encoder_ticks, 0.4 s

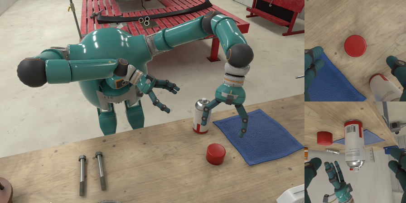R joints 130 35 -87 123 39 -51 -1, 407 205 131, 46 73 -50, -84 54 1, 112, tips 0 -65 145, 12 64 146, -12 64 146. L joints -38 142 61 70 -50 69 -114, 608 320 138, 27 -22 -94, -63 -78 1, 104, tips 0 61 146, 12 -59 147, -12 -60 147. Torso joints 410. Camera 1042 0 653, -77 15 -62, 24 97 -5
3529,2452,1061,3448,2487,1463,2034,112,0,-65,145,12,64,146,-12,64,146,1616,3663,2738,2840,1484,2830,754,104,0,61,146,12,-59,147,-12,-60,147,410

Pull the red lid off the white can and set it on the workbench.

done
